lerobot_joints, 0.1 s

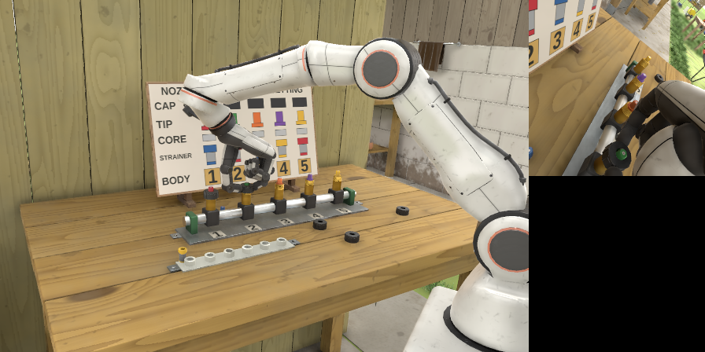R joints -1 37 70 -71 114 86, 662 -116 90, -2 -2 -100, -47 -88 3, 16, tips 23 41 154, 24 92 157, 9 64 89, -14 61 79, -31 60 72. Torso joints 426. Base. Camera 77 825 467, 48 -83 -29, -86 -51 5
{"j1.pos": -1.4, "j2.pos": 37.4, "j3.pos": 70.1, "j4.pos": -70.6, "j5.pos": 114.5, "j6.pos": 85.9, "grip.pos": 12, "thumb_x.pos": 23.2, "thumb_y.pos": 40.7, "thumb_z.pos": 154.1, "index_x.pos": 24.4, "index_y.pos": 92.2, "index_z.pos": 156.7, "middle_x.pos": 9.1, "middle_y.pos": 64.1, "middle_z.pos": 88.8, "ring_x.pos": -14.3, "ring_y.pos": 60.8, "ring_z.pos": 79.4, "little_x.pos": -31.1, "little_y.pos": 59.8, "little_z.pos": 72.1, "t1.pos": 426.2, "forward.pos": 0.0, "left.pos": 0.0, "turn_left.pos": 0.0}

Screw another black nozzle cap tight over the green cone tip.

{"j1.pos": -1.2, "j2.pos": 38.1, "j3.pos": 68.8, "j4.pos": -70.8, "j5.pos": 115.8, "j6.pos": 85.0, "grip.pos": 13, "thumb_x.pos": 23.2, "thumb_y.pos": 38.7, "thumb_z.pos": 154.1, "index_x.pos": 24.4, "index_y.pos": 91.5, "index_z.pos": 155.3, "middle_x.pos": 9.1, "middle_y.pos": 64.2, "middle_z.pos": 88.9, "ring_x.pos": -14.8, "ring_y.pos": 60.6, "ring_z.pos": 79.8, "little_x.pos": -30.5, "little_y.pos": 59.7, "little_z.pos": 72.1, "t1.pos": 426.1, "forward.pos": 0.0, "left.pos": -0.2, "turn_left.pos": 0.0}
